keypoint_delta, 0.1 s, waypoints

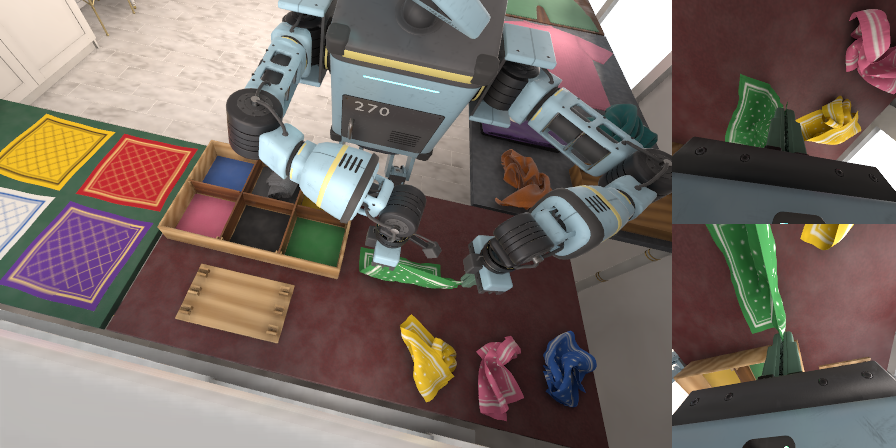R 157 641 290, 1 100 0, -23 1 -97, 2. L 363 645 244, 0 100 -1, -3 -1 -100, 2. Base. Camera 793, 7 86 51, 100 -9 0

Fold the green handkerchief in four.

R502473518500500496502500504 L507474518500500505499500496 B499500500
